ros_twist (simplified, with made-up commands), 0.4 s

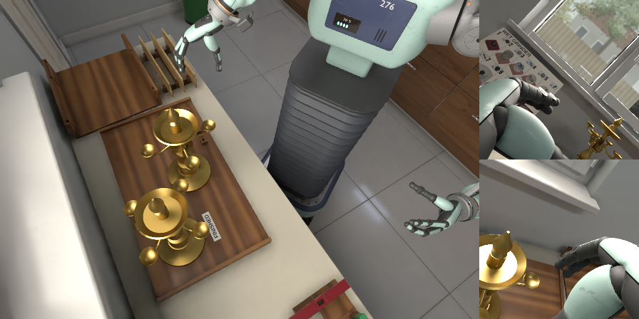R 427 -261 372, 19 11 -98, 53 -85 1, 70, tips 13 -2 105, 20 81 105, 5 80 105. L 414 291 249, 17 -98 9, -98 -18 -9, 81, tips 13 10 103, 18 -89 104, 3 -89 105. Camera 807 70 829, -43 -24 -87, -53 85 2

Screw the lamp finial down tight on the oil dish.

right_twist: {linear: {x: -0.025, y: 0.006, z: -0.009}, angular: {x: 0.04, y: -0.07, z: -0.02}}
right_gripper: {position: 0.069}
right_thumb: {thumb_x: 0.000, thumb_y: 0.000, thumb_z: 0.000}
right_index: {index_x: 0.000, index_y: 0.000, index_z: 0.000}
right_middle: {middle_x: 0.000, middle_y: 0.000, middle_z: 0.000}
left_twist: {linear: {x: 0.001, y: -0.001, z: 0.000}, angular: {x: 0.00, y: 0.00, z: 0.00}}
left_gripper: {position: 0.081}
left_thumb: {thumb_x: 0.000, thumb_y: 0.000, thumb_z: 0.000}
left_index: {index_x: 0.000, index_y: 0.000, index_z: 0.000}
left_middle: {middle_x: 0.000, middle_y: 0.000, middle_z: 0.000}
